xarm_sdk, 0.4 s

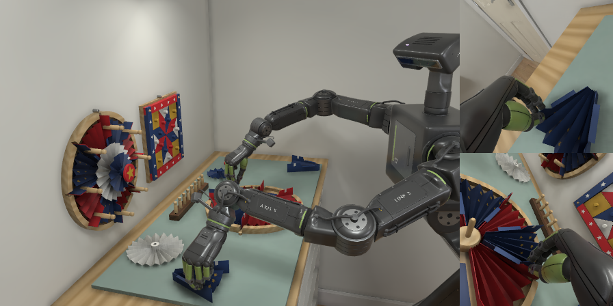R 602 -260 926, 6 -1 -100, 87 49 5, 0, tips 15 42 125, 24 53 125, 6 54 125, -10 43 56, -22 42 51. L 667 315 904, 0 1 -100, -61 -79 -1, 0, tips 15 -40 125, 24 -55 125, 6 -55 125, -10 -40 66, -22 -39 60. Base. Camera 525 1134 1511, 7 -95 -32, -100 -6 -3
right.set_servo_cartesian([602.0, -259.7, 926.2, 177.1, 2.0, 119.5])
right.set_gripper_position(0)
right.move_thumb(14.9, 42.2, 124.7)
right.move_index(24.4, 53.1, 125.2)
right.move_middle(6.4, 53.9, 125.4)
right.move_ring(-10.2, 43.1, 55.8)
right.move_little(-21.9, 41.9, 50.7)
left.set_servo_cartesian([667.3, 314.9, 903.8, -179.6, 0.1, -37.7])
left.set_gripper_position(0)
left.move_thumb(14.8, -40.0, 124.9)
left.move_index(23.9, -54.9, 125.5)
left.move_middle(6.5, -54.8, 125.5)
left.move_ring(-9.7, -40.1, 66.1)
left.move_little(-21.7, -39.1, 59.7)
base.move(0.0, 0.0, 0.0)

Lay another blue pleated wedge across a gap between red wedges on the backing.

right.set_servo_cartesian([600.4, -257.5, 920.9, 177.1, 2.0, 119.5])
right.move_thumb(15.0, 41.2, 124.7)
right.move_index(24.3, 54.3, 125.2)
right.move_middle(6.3, 54.9, 125.4)
right.move_ring(-10.6, 42.7, 55.4)
right.move_little(-21.5, 41.9, 50.6)
left.set_servo_cartesian([667.8, 314.4, 904.1, -179.6, 0.1, -37.7])
left.move_thumb(15.7, -53.3, 120.3)
left.move_index(22.2, -49.7, 123.8)
left.move_middle(5.6, -49.8, 122.9)
left.move_ring(-9.7, -40.1, 63.1)
left.move_little(-20.7, -39.1, 56.7)
